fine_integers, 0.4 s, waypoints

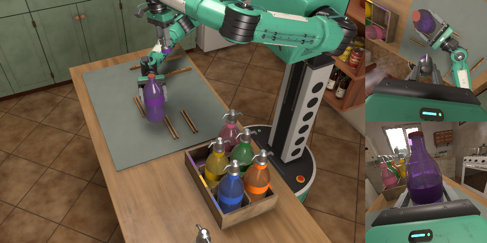R 670 11 155, 26 96 -1, 96 -26 1, 79. L 575 -84 331, -6 22 -97, 23 -95 -22, 27. Base. Camera 980 984 1055, -28 -64 -71, -91 42 -2
67032,1105,15475,-14076,-10842,-14058,7943,57479,-8390,33145,-28967,-3549,506,2660,0,0,0

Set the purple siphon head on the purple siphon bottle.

60666,-7128,13792,-11742,-12378,-11968,6937,59421,-10991,31497,-28953,-3629,466,42,-22,-27,-6
